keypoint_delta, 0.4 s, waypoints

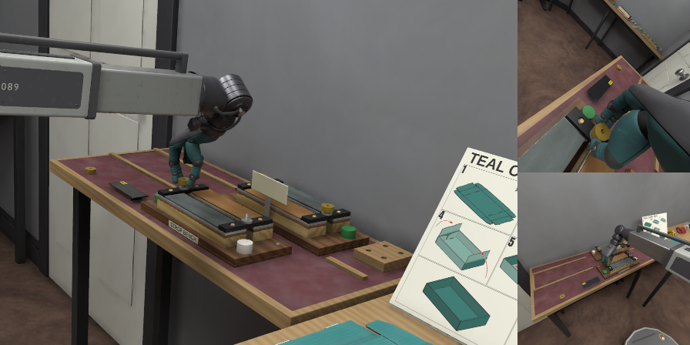R -124 447 1437, 0 100 -1, -74 1 67, 22, tips 15 28 121, 23 64 123, 6 65 123, -8 31 78, -18 32 70. Base. Camera 527, 2 28 96, 100 -9 0

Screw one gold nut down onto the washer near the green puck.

R500499500466501506532501497t502516495i499491497m499491496r500498493l502499493 B500500500
